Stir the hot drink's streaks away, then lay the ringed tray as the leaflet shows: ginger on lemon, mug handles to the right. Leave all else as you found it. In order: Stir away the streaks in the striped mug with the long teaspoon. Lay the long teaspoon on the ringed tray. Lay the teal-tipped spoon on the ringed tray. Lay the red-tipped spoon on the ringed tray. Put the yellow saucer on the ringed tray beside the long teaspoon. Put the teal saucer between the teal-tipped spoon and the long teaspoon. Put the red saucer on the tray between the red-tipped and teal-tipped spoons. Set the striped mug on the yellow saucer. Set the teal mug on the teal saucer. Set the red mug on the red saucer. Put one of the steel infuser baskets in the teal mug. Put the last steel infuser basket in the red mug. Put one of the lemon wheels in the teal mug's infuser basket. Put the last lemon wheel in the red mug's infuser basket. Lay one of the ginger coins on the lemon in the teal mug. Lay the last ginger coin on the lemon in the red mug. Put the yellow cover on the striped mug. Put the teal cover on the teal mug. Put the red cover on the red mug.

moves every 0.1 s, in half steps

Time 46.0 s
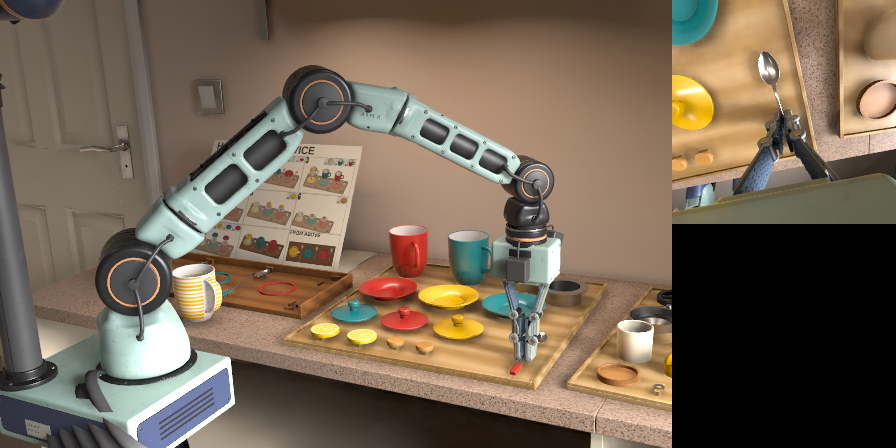C516 R568644570500600500587500451003e490537556

R500484500
R498466504
R482452517
R462448534
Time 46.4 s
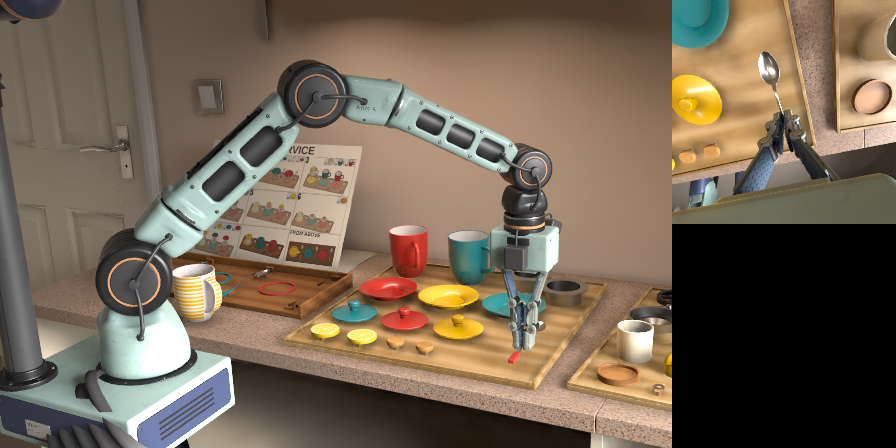C516 R567638572500600500587500451003e487534556

R442460552
R430480563
R425492569
R421494571
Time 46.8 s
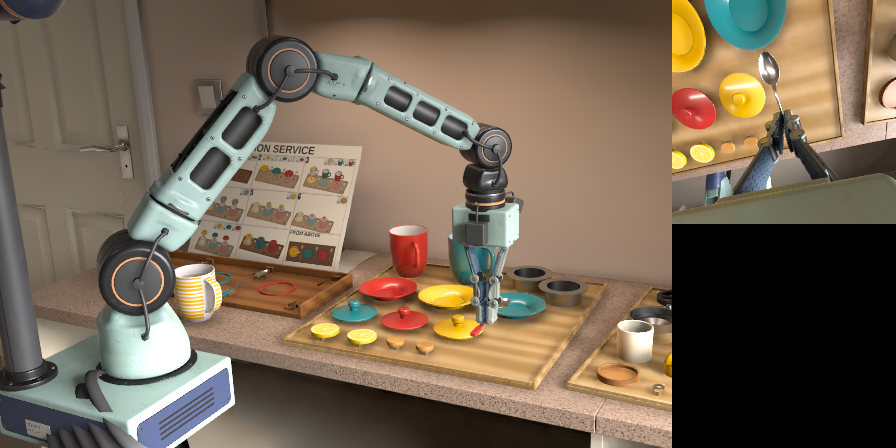C516 R553632585500600500587499451003e477525561

R421494571
R419496572
R422496568
R423496570500502500500
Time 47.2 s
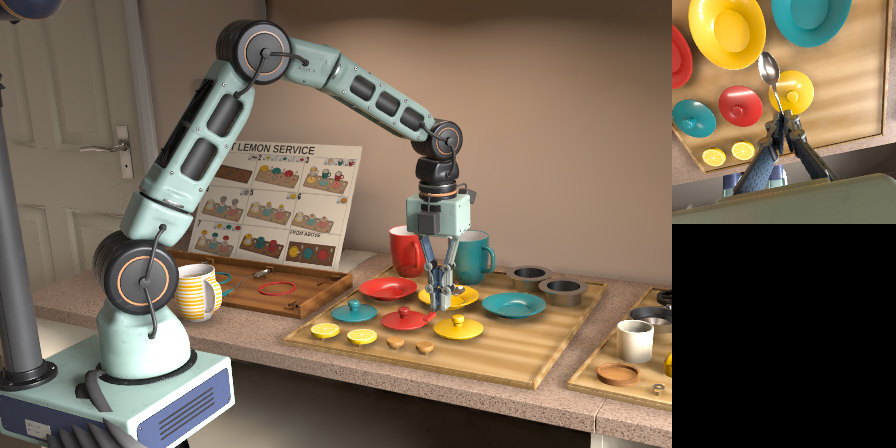C516 R535631601500600500587500451003e467519566

R421496571
R423496570
R423496570
R423496570
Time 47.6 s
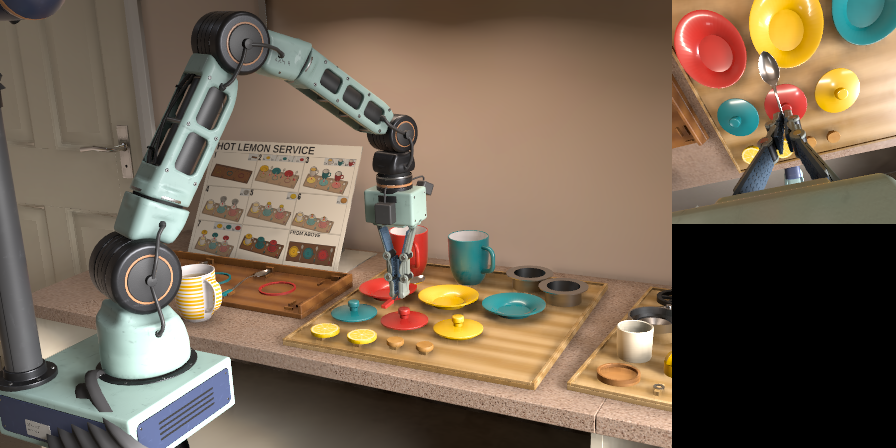C516 R519630617501600500586499450003e458516570

R421496571
R423496570
R425494569
R425496569
